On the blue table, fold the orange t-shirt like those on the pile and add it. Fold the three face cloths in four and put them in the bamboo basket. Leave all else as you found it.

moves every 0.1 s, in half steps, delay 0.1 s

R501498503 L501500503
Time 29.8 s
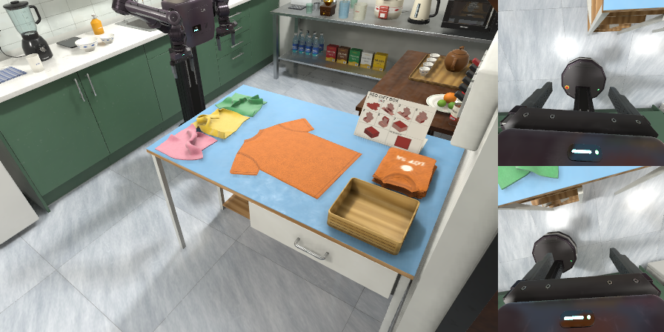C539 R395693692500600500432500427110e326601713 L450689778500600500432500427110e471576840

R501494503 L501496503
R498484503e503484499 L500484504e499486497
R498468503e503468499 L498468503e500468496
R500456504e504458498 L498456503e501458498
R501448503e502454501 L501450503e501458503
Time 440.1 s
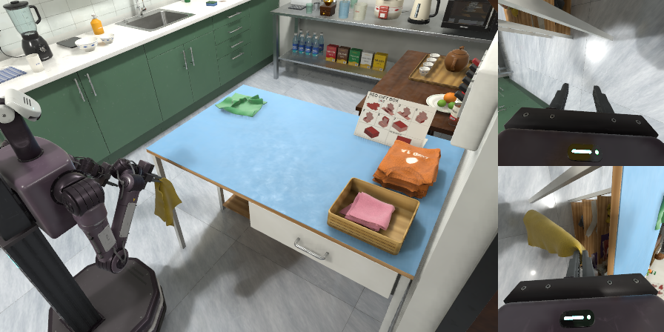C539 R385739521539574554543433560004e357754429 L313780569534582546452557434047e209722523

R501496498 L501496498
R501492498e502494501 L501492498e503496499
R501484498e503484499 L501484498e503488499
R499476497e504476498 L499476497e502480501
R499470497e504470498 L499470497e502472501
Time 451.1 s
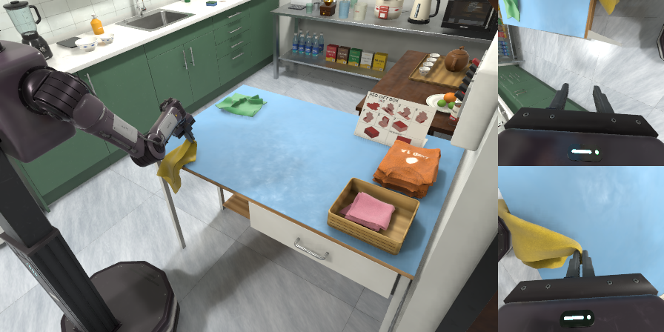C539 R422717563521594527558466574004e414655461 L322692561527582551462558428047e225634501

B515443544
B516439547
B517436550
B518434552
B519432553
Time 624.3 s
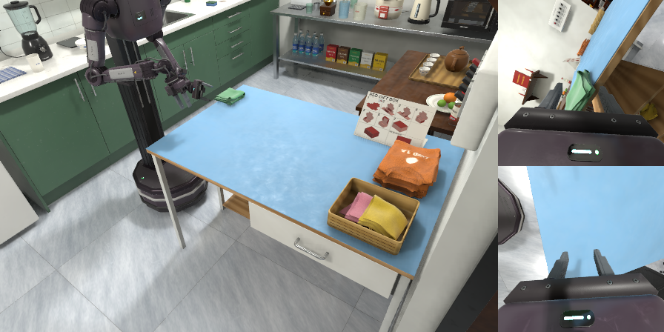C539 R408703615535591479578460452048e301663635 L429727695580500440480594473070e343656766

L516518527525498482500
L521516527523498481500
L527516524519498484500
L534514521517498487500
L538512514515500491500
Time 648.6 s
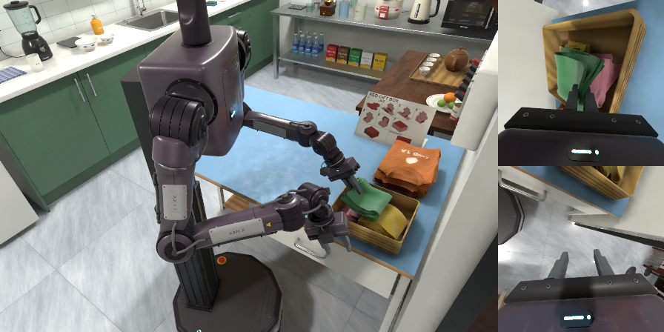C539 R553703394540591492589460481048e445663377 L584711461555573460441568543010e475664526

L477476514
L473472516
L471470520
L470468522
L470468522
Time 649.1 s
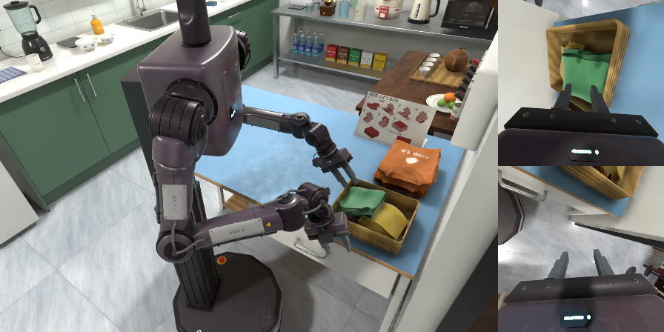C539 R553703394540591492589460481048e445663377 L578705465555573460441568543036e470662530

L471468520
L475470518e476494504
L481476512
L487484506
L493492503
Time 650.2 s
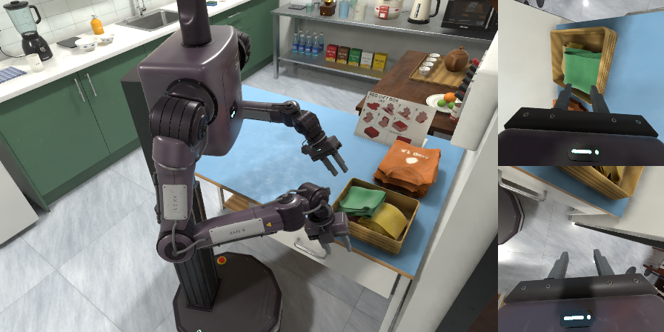C539 R553703394540591492589460481048e445663377 L569696471556573461440568542036e460659534

L455482519498490499500
L452482520498488499509
L450482521499488497500e436462508
L452482520499488497506
L458484519499490497500
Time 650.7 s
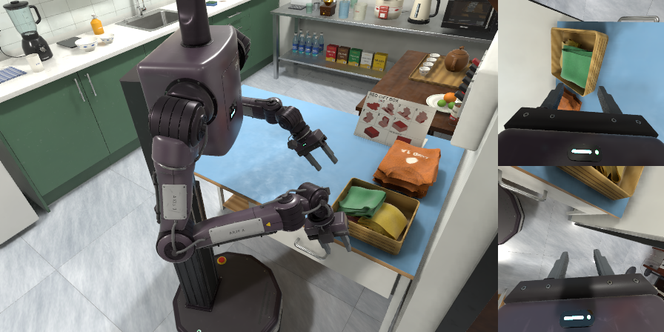C539 R553703394540591492589460481048e446663377 L556691477561571466437570534072e441648538

L467488515499492497503
L477490511
L483492508500496500500
hold
hold
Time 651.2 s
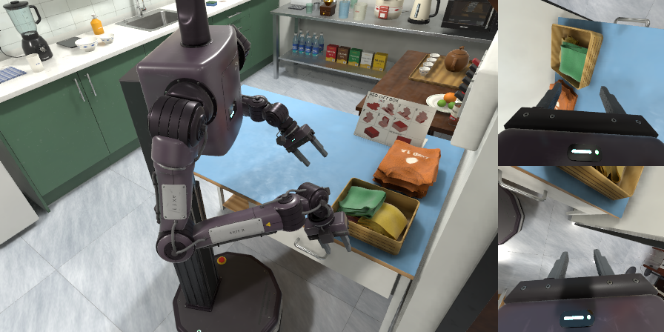C539 R553703394540591492589460481048e446663377 L549688480564571469436571530075e434642539

hold
L497500501
hold
hold
hold
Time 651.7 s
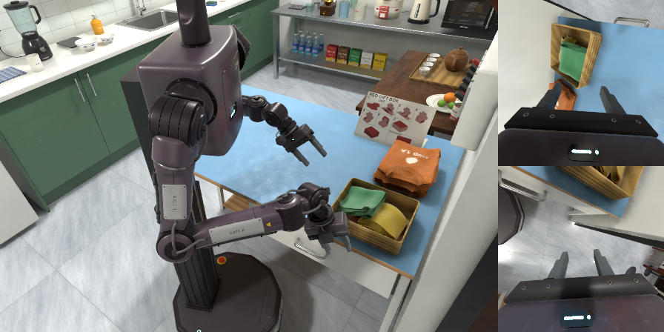C539 R553703394540591492589459481048e446663377 L549688480564571470436571530075e434642539

hold
hold
hold
hold
hold
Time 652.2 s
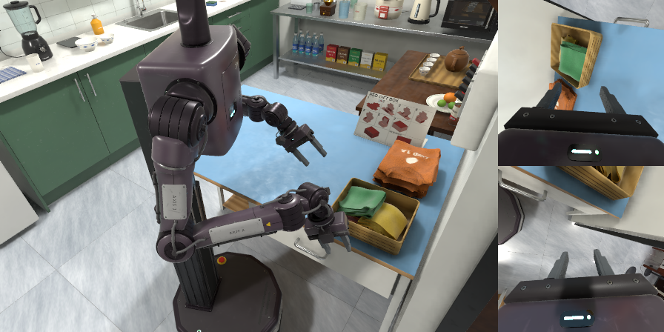C539 R553703394540591492589459481048e446663377 L549688480564571470436571530075e434642539

done
